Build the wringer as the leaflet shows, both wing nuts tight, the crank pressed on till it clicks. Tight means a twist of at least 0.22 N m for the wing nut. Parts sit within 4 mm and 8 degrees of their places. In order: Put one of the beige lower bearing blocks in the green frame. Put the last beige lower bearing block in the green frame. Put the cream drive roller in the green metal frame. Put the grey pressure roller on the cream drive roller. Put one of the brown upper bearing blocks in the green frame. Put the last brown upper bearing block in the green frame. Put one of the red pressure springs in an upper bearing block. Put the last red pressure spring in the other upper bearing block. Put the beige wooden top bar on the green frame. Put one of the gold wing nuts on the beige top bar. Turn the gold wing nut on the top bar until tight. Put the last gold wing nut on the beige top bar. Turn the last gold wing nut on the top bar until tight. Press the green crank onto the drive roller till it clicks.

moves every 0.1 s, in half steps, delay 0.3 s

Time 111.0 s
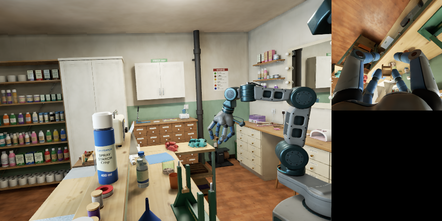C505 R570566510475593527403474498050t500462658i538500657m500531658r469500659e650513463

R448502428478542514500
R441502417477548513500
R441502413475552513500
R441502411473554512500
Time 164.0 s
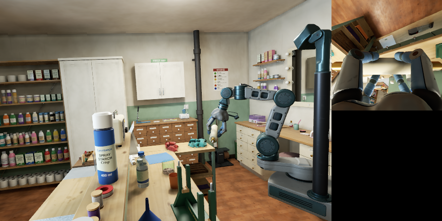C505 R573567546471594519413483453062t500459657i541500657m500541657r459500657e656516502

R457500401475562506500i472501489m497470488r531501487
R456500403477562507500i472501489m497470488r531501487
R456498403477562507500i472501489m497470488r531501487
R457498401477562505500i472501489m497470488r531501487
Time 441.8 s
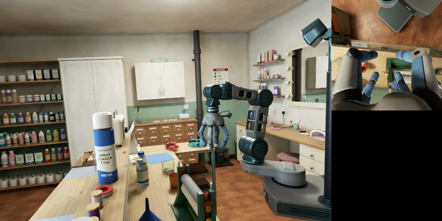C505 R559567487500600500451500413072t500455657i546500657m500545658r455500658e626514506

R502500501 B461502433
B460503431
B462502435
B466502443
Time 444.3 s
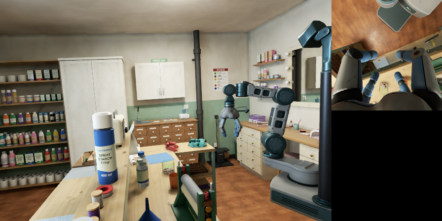C505 R593566537500600500413500450072t500455657i546500657m500545658r455500658e663514516

B561497440
B564496437
B567496433
B569495432
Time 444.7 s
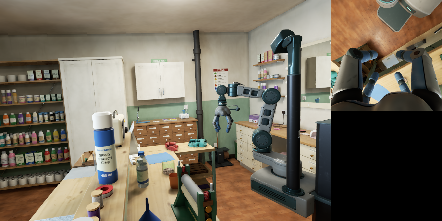C505 R593566571500600500406500466072t500455657i546500657m500545658r455500658e658514537

B571495431
R502500501 B572495429
B573495429
B573495428
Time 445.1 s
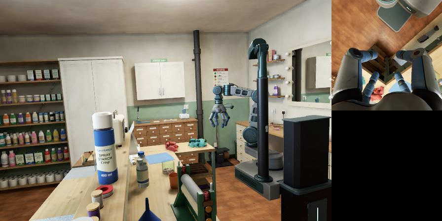C505 R600566612500600500401500486072t500455657i546500657m500545658r455500658e656514565

B573495428
B572495429
B571495430
B569495432
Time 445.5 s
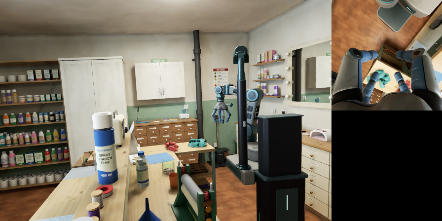C505 R616566654500600500400500508072t500455657i546500657m500545658r455500658e661514596

B567495434
B564496438
B561496442
B557496444
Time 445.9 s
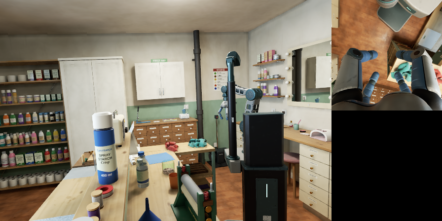C505 R641566690500600500404500529072t500455657i546500657m500545658r455500658e672514624

B553496447
B549497454
B544497459
R498500499 B539498463
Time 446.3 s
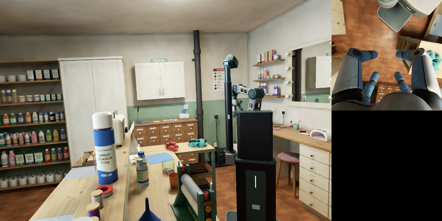C505 R668566716500600500411500546072t500455657i546500657m500545658r455500658e686514646

B534498469
B528499476
B522499481
B516499487
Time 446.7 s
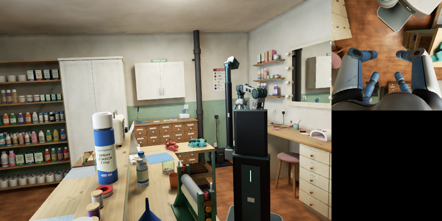C505 R689567731500600500418500558072t500455657i546500657m500545658r455500658e700514660

R498498499 B510499491
hold
hold
hold
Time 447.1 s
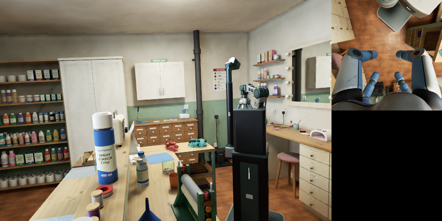C505 R700567738500600500422500562072t500455657i546500657m500545658r455500658e707514666

hold
hold
hold
hold
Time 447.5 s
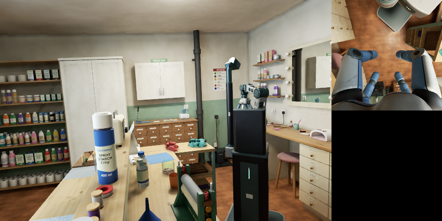C505 R699566738500600500422500562072t500455657i546500657m500545658r455500658e707514667

hold
hold
hold
B501500501
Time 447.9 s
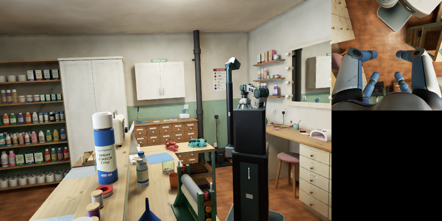C505 R700566738500600500422500562072t500455657i546500657m500545658r455500658e707514667

B503500503
B506500506
B509500510
B513500515
B516500519
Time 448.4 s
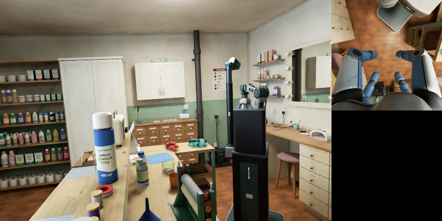C505 R700566738500600500422500562072t500455657i546500657m500545658r455500658e708514668

B519501523
B523501527
B526501529
B529501532
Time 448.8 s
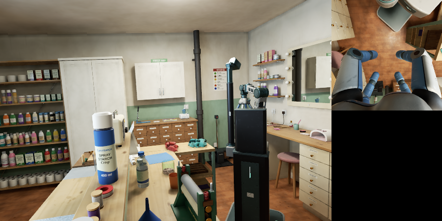C505 R700566743500600500420500560072t500455657i546500657m500545658r455500658e710514673

B532502537
R497500501 B536502540
B539503541
B541503542
